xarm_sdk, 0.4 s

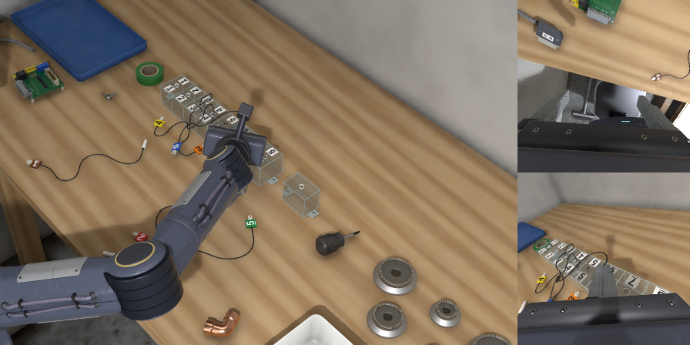R 698 -273 67, 76 50 -42, 50 -86 -14, 0. L 409 180 150, 0 0 -100, 0 -100 0, 110. Camera -227 -1017 1191, 55 41 -72, 61 -79 2
right.set_servo_cartesian([698.2, -272.6, 67.4, -162.0, -64.0, 13.7])
right.set_gripper_position(0)
left.set_servo_cartesian([409.4, 179.9, 150.4, -179.9, 0.1, 0.0])
left.set_gripper_position(850)

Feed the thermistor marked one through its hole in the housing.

right.set_servo_cartesian([698.2, -272.6, 67.2, -161.9, -63.9, 13.7])
right.set_gripper_position(124)
left.set_servo_cartesian([409.3, 180.0, 150.4, -179.9, 0.1, 0.0])
